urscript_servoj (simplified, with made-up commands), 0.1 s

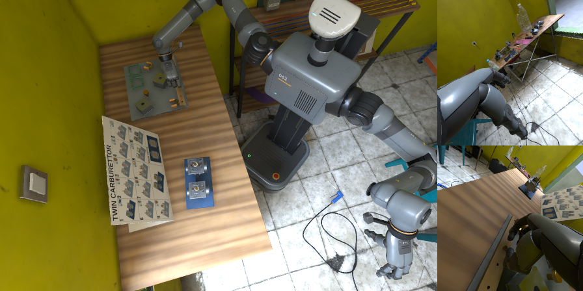R joints 90 132 -122 102 144 -61 -96, 282 -558 38, 0 0 -100, 56 83 0, 6, tips 17 30 108, 25 62 110, 6 43 75, -13 40 67. L joints -15 71 34 130 51 -103 65, 423 509 239, 1 0 -100, -64 -77 0, 96, tips 17 13 122, 29 -106 123, 6 -107 125, -18 -107 121. Torso joints 605. Base. Camera 710 148 1064, -27 -28 -92, -65 75 -3
right: servoj([1.5673, 2.3087, -2.1211, 1.7767, 2.5092, -1.0653, -1.6823])
right: rq_move(239)
right: set_thumb([0.017, 0.030, 0.108])
right: set_index([0.025, 0.062, 0.110])
right: set_middle([0.006, 0.043, 0.075])
right: set_ring([-0.013, 0.040, 0.067])
left: servoj([-0.2566, 1.2386, 0.6002, 2.2658, 0.8876, -1.8039, 1.1263])
left: rq_move(0)
left: set_thumb([0.017, 0.013, 0.122])
left: set_index([0.029, -0.106, 0.123])
left: set_middle([0.006, -0.107, 0.125])
left: set_ring([-0.018, -0.107, 0.121])
set_torso([0.605])
set_base([0.000, 0.000, 0.0000])

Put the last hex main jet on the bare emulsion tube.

right: servoj([1.5715, 2.2965, -2.1401, 1.7677, 2.5176, -1.0543, -1.6954])
right: rq_move(238)
right: set_index([0.026, 0.062, 0.109])
set_base([0.000, 0.000, 0.0001])
